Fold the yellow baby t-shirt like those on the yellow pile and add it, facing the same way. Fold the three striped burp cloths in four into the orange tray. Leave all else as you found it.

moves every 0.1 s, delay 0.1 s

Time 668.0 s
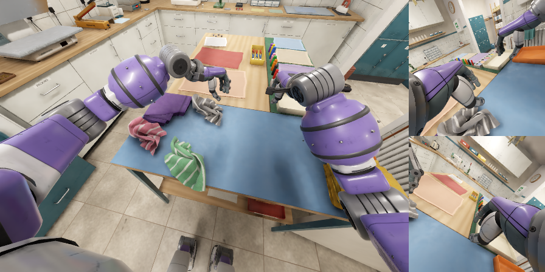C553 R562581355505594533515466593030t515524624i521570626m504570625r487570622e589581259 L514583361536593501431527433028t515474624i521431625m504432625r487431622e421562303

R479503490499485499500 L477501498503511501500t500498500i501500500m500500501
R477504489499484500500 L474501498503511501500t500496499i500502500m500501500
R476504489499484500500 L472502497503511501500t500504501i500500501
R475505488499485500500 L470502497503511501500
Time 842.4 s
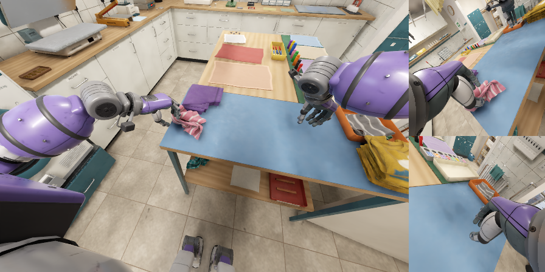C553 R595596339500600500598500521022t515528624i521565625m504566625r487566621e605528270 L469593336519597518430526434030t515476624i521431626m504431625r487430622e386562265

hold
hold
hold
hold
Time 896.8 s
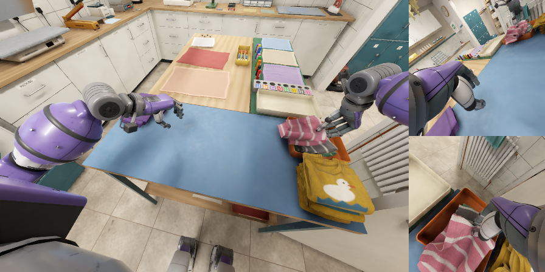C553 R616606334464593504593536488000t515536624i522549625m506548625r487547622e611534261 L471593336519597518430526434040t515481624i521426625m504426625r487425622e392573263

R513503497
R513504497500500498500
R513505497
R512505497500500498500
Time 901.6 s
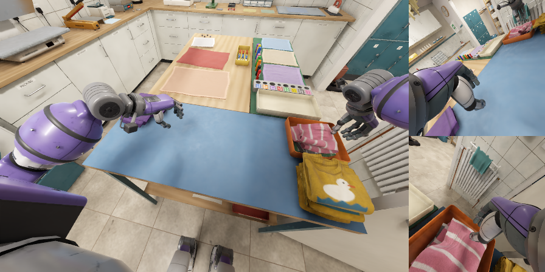C553 R629603332494600501600506493024t515527625i521567625m504566626r487567622e612532261 L471593336519597518430526434040t515481624i521426625m504426625r487425622e392573263

R481483503500495499500
R478485503500496499500
R474486504500496499500
R472489504500496499500
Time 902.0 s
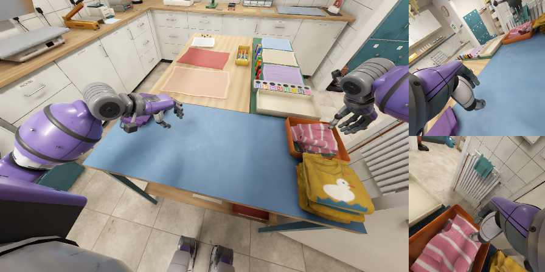C553 R620596333496600501600504500024t515527624i521567625m504566626r487567622e612530261 L471593336519597518430526434040t515481624i521426625m504426625r487425622e392573263

R471491504500495499500e496493506
R471493504500495499500
R471494504499496500500
R471495505499496500500
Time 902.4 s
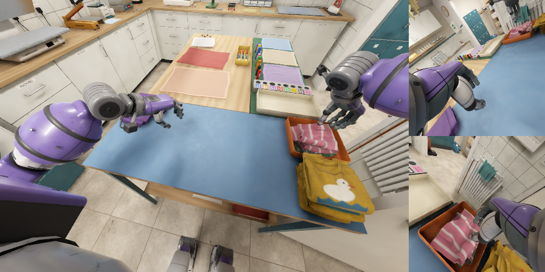C553 R608593335497600500600503507024t515527624i521567625m504566626r487567622e610527264 L471593336519597518430526434040t515481624i521426625m504426625r487425622e392573263

R471496504500495499500
R472497504500495499500
R474497504500496499500e492496510
R476498504500496499500e491496511
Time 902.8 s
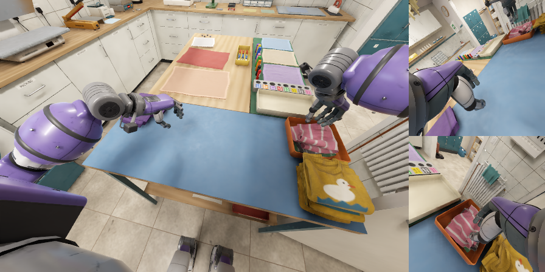C553 R597591337499600500599501513024t515527624i521567625m504566626r487567622e608527267 L471593336519597518430526434040t515481624i521426625m504426625r487425622e392573263

R477499503500496500500e493498508
R480499503500495500500e493499508
R484500502500496499500
R490500501
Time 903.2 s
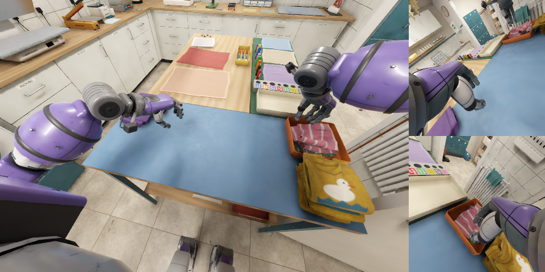C553 R588591338500600500598500519024t515527624i521567625m504566626r487567622e604526271 L471593336519597518430526434040t515481624i521426625m504426625r487425622e392573263

R496500500500499500500
hold
hold
R507502502500502500500
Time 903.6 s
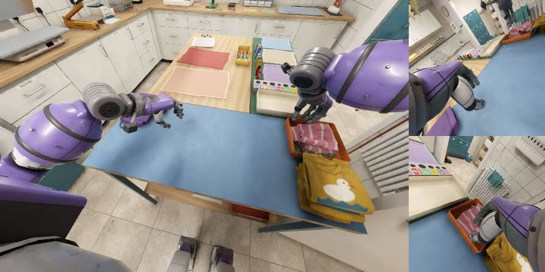C553 R586591338500600500598500521024t515527625i521567625m504566626r487567622e603526272 L471593336519597518430526434040t515481624i521426625m504426625r487425622e392573263

R513504503500504500500
R516506504500505500500
R516506504500505500500
R515507504500505500500
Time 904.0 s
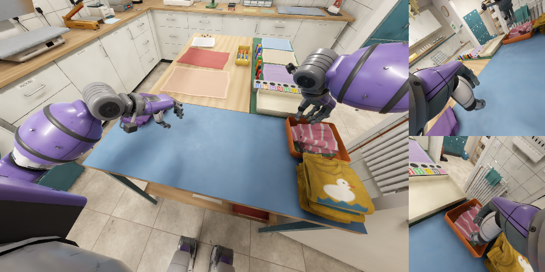C553 R593593339500600500599500514024t515527625i521567625m504566626r487567622e603528272 L471593336519597518430526434040t515481624i521426625m504426625r487425622e392573263

R514507503500505500500
R514509503500505500500
R513510503500505500500
R513511503500506500500
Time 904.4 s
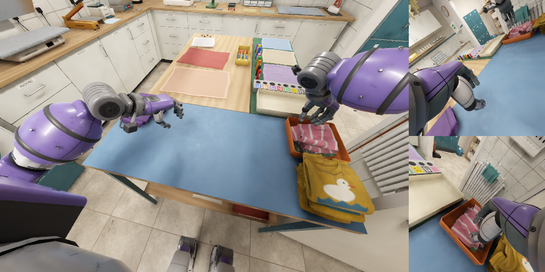C553 R598597341500600500600500507024t515527625i521567625m504566626r487567622e603530272 L471593336519597518430526434040t515481624i521426625m504426625r487425622e392573263

R512511503500506500500
R510512502500505500500
R509513502500505499500
R508515501
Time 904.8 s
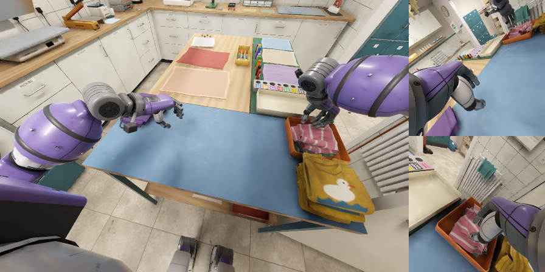C553 R603602342500600500600500498024t515527625i521567625m504566626r487567622e602533274 L471593336519597518430526434040t515481624i521426625m504426625r487425622e392573263

R506516500501502500500e498505502
R504515500
R503515499500501500500
R501510494
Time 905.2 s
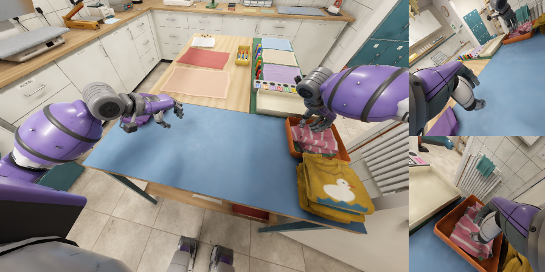C553 R605608342500600500600500497024t515527625i521567625m504566626r487567622e601535274 L471593336519597518430526434040t515481624i521426625m504426625r487425622e392573263

R498504488
R497501485
R497501485
R497501486
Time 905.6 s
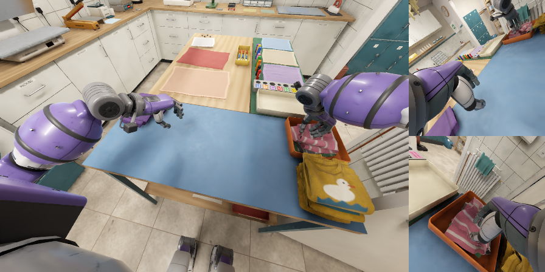C553 R604610336500600500600500496024t515527625i521567625m504566626r487567622e604536271 L471593336519597518430526434040t515481624i521426625m504426625r487425622e392573263

R497501486
R497502487
R498503488
R498503489
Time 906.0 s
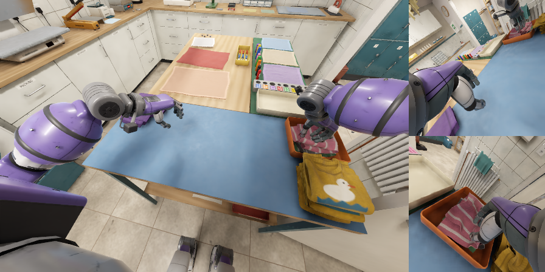C553 R603610331500600500600500496024t515527625i521567625m504566626r487567622e606536268 L471593336519597518430526434040t515481624i521426625m504426625r487425622e392573263

R499503490
R498503490e504497495
R498503490
R499502490
